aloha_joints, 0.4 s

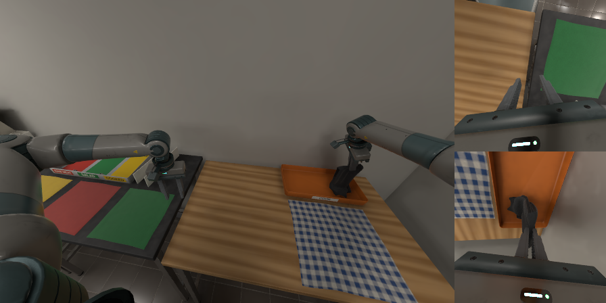R joints 92 26 -101 54 -108 78 -66, 859 -351 981, 28 -33 -90, 96 18 23, 8. L joints 89 72 -96 128 -95 85 -97, 450 378 947, 0 0 -100, -45 89 0, 50. Torso joints 731. Base. Camera 139 31 1472, 76 27 -59, 34 -94 0
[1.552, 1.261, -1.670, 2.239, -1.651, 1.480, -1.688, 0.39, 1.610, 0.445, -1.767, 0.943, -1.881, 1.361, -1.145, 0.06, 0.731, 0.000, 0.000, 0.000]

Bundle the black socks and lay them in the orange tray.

[1.552, 1.261, -1.671, 2.239, -1.651, 1.480, -1.688, 0.39, 1.521, 0.400, -1.764, 0.841, -1.983, 1.127, -1.075, 0.03, 0.731, 0.000, 0.000, 0.000]
